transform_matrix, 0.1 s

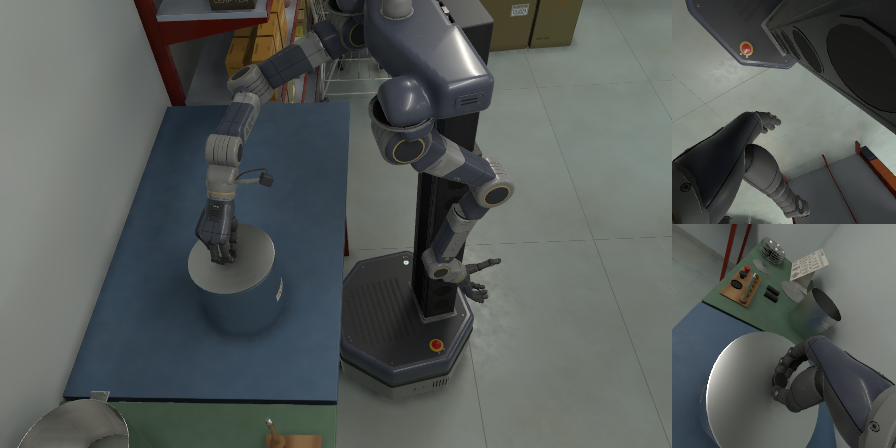R 482 223 1036, 1 2 -100, 47 88 3, 18, tips 16 28 124, 23 60 125, 6 61 125, -11 42 56, -22 41 51. L -209 194 645, -98 -1 -19, -19 0 98, 96, tips 15 21 118, 21 -115 119, 4 -115 120, -13 -116 117, -28 -113 96. Base. Camera 342 1041 2051, -8 -63 -77, -97 21 -7
right matrix: -0.884 0.467 0.010 0.482 0.467 0.884 0.024 0.223 0.003 0.026 -1.000 1.036; gripper: 0.018; thumb: 0.016 0.028 0.124; index: 0.023 0.060 0.125; middle: 0.006 0.061 0.125; ring: -0.011 0.042 0.056; little: -0.022 0.041 0.051
left matrix: 0.006 -0.190 -0.982 -0.209 -1.000 -0.001 -0.006 0.194 0.000 0.982 -0.190 0.645; gripper: 0.096; thumb: 0.015 0.021 0.118; index: 0.021 -0.115 0.119; middle: 0.004 -0.115 0.120; ring: -0.013 -0.116 0.117; little: -0.028 -0.113 0.096
base: 0.000 0.000 0.000

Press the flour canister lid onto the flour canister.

right matrix: -0.884 0.467 0.012 0.482 0.467 0.884 0.029 0.223 0.003 0.031 -1.000 1.038; gripper: 0.004; thumb: 0.016 0.027 0.124; index: 0.023 0.059 0.125; middle: 0.006 0.060 0.125; ring: -0.011 0.043 0.056; little: -0.021 0.041 0.052
left matrix: 0.006 -0.191 -0.981 -0.210 -1.000 -0.002 -0.006 0.194 0.000 0.982 -0.191 0.646; middle: 0.004 -0.116 0.121; ring: -0.013 -0.115 0.116
